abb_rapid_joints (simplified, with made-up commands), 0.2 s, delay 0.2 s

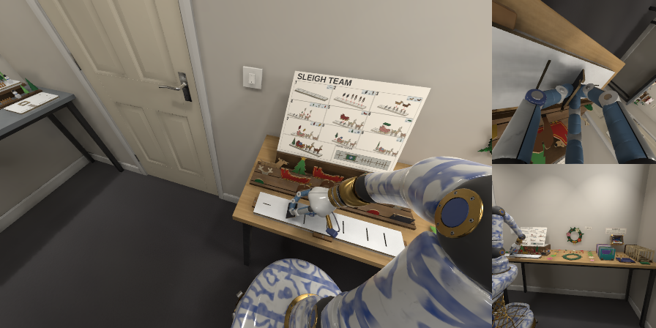R joints 7 4 -3 138 48 54 -132, 354 101 43, 4 60 -80, 3 80 60, 1, tips 0 -10 147, 6 5 146, -6 5 146. Torso joints 402. Base. Head 16 48. Camera 16 173 605, 65 19 -74, 28 -96 0
MoveAbsJ [6.7,4.0,-3.3,137.7,47.6,54.3,-131.6], v10, fine, tool0;
g_MoveTo 0.7;
Set_thumb [0.0,-9.6,146.5];
Set_index [6.1,4.7,146.3];
Set_middle [-6.1,4.7,146.3];
Set_torso [401.7];
Set_base [0.0,0.0,0.0];
Set_head [16.5,47.7];

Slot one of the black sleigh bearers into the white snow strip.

MoveAbsJ [-1.6,-1.2,3.7,134.5,26.1,46.6,-100.3], v200, fine, tool0;
g_MoveTo 0.0;
Set_thumb [0.0,-0.2,141.5];
Set_index [-3.7,-2.1,139.7];
Set_middle [3.7,-2.1,139.7];
Set_base [-0.1,-0.1,0.0];
